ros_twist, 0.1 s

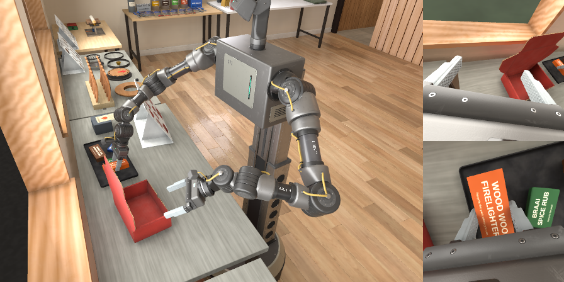R 599 -386 67, 34 -1 -94, -3 -100 0, 54. L 584 250 355, 76 -45 -46, -51 -86 0, 110. Base. Camera 885 945 1125, -45 -68 -57, -84 54 3

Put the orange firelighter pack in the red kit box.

right_twist: {linear: {x: -0.008, y: 0.030, z: 0.095}, angular: {x: 0.00, y: 0.00, z: 0.00}}
right_gripper: {position: 0.044}
left_twist: {linear: {x: 0.000, y: 0.000, z: 0.000}, angular: {x: 0.00, y: 0.00, z: 0.00}}
left_gripper: {position: 0.110}
cmd_vel: {linear: {x: 0.000, y: 0.000}, angular: {z: 0.00}}
